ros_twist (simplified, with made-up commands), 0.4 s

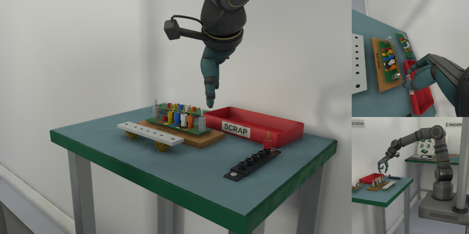R 494 4 85, 0 1 -100, 79 62 1, 12, tips 13 22 105, 13 57 106, 6 36 62. Base. Camera 39 -319 206, 72 64 -27, 67 -74 0

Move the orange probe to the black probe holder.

twist: {linear: {x: -0.002, y: 0.065, z: -0.080}, angular: {x: -0.01, y: 0.01, z: -0.19}}
gripper: {position: 0.012}
thumb: {thumb_x: 0.000, thumb_y: 0.000, thumb_z: 0.000}
index: {index_x: 0.000, index_y: 0.000, index_z: 0.000}
middle: {middle_x: 0.000, middle_y: 0.000, middle_z: 0.000}
cmd_vel: {linear: {x: 0.000, y: 0.000}, angular: {z: 0.000}}
